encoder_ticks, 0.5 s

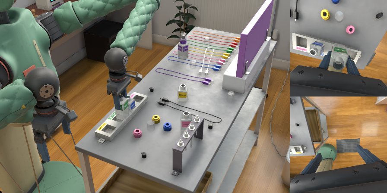R joints 110 82 -85 128 107 -107 49, 523 -444 287, 0 0 -100, 0 -100 0, 110. L joints 113 30 -109 129 100 -73 87, 532 -1 120, 1 0 -100, -13 -99 -1, 44. Torso joints 569. Base. Camera 1051 -1091 998, -29 76 -58, 95 32 -4
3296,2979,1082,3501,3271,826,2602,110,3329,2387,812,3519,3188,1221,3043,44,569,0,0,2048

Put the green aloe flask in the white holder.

3296,2979,1081,3501,3270,826,2601,110,3325,2400,812,3553,3178,1222,3033,38,569,0,0,2048
